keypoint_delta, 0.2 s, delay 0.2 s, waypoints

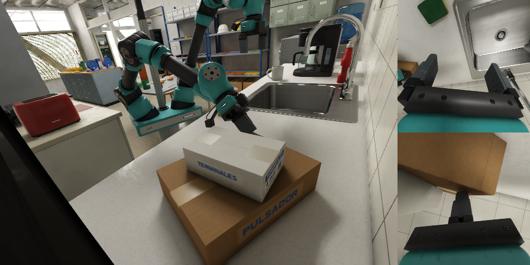R 110 243 449, 45 67 -59, 49 37 79, 0. L 230 66 853, 1 100 -1, 88 0 47, 94. Camera 346, -6 46 88, 99 13 0

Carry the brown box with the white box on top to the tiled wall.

R494480501481488472519516536 L497512460499500503499500504
